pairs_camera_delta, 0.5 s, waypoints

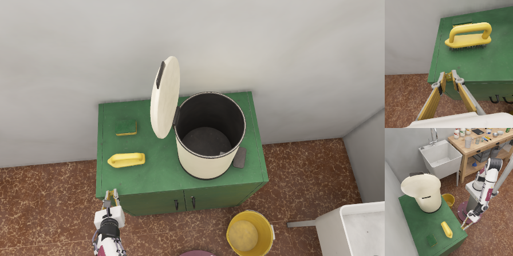R -335 277 1209, -20 -42 89, 97 -24 10, 18. Camera 1258, 0 -38 -93

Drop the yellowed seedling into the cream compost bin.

position x=+5 y=-26 z=-62 rotation rx=+0.2 ry=-0.7 rz=-0.3 grip=-1
